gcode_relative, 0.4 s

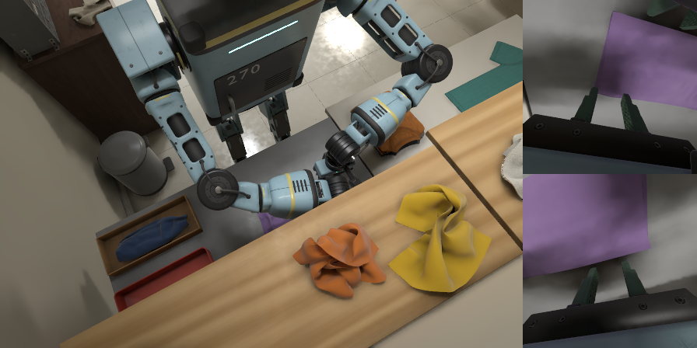R 473 16 41, 11 -3 -99, 19 98 -1, 40. L 354 85 48, 2 -8 -100, -14 -99 8, 39. Base. Camera 610 -234 1045, -35 13 -93, 47 88 -6

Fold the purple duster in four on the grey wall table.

T1 G91 G1 X4.5 Y41.1 Z-7.1 A-2.4 B3.1 C2.8 S40.0
T2 G91 G1 X2.8 Y1.3 Z-12.5 A-0.1 B1.0 C0.0 S39.5
